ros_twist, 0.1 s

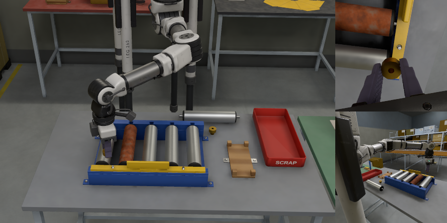R 769 -336 131, 1 0 -100, 100 9 1, 27. Base. Camera 1815 -417 989, -80 22 -56, 25 97 1

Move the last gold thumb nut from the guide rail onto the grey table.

twist: {linear: {x: -0.174, y: -0.127, z: -0.001}, angular: {x: 0.00, y: 0.00, z: -1.43}}
gripper: {position: 0.000}
cmd_vel: {linear: {x: 0.000, y: 0.000}, angular: {z: 0.00}}
